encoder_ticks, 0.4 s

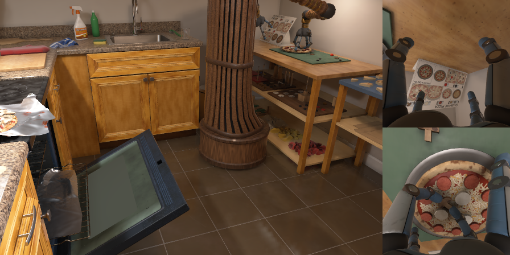R joints 30 69 -93 81 70 -84 -45, 743 -116 837, -1 0 -100, -13 99 0, 30, tips 0 -26 163, 137 0 165, 0 24 163, -137 0 164. L joints 26 11 -24 125 -1 -99 -37, 687 302 946, 58 10 -81, -68 60 -41, 195, tips 0 110 179, 110 0 179, 0 -110 179, -110 0 179. Torso joints 367. Base. Camera -1848 -1466 1353, 61 66 -43, 74 -68 0
2394,2831,989,2970,2841,1089,1533,30,0,-26,163,137,0,165,0,24,163,-137,0,164,2341,2173,1780,3473,2039,917,1631,195,0,110,179,110,0,179,0,-110,179,-110,0,179,367,0,0,2048

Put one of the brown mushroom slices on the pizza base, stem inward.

2396,2823,986,2968,2831,1100,1535,31,0,-27,163,138,0,165,0,25,163,-137,0,164,2341,2173,1780,3472,2040,917,1631,195,0,110,179,110,0,179,0,-110,179,-110,0,179,368,0,0,2048
